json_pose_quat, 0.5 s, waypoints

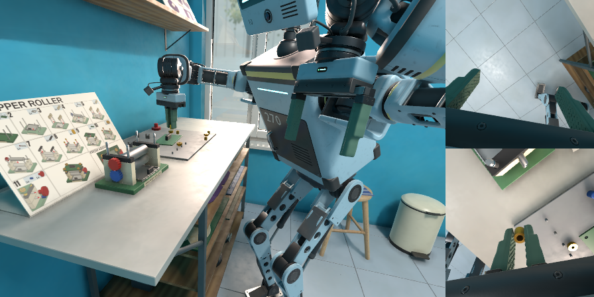R 456 -223 159, -1 0 -100, 48 -87 0, 15. L 350 394 267, 19 8 -98, 1 -100 -8, 110. Base. Camera 643 670 370, -39 -86 -32, -91 40 4
{"right": {"position": [0.456, -0.223, 0.159], "rotation": [0.001, -0.968, -0.250, 0.007], "gripper": 0.015}, "left": {"position": [0.350, 0.394, 0.267], "rotation": [0.042, -0.994, -0.002, -0.097], "gripper": 0.110}, "base": [0.000, 0.000, 0.000]}

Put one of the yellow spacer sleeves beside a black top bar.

{"right": {"position": [0.527, -0.171, 0.209], "rotation": [0.004, -0.907, -0.420, 0.003], "gripper": 0.000}}
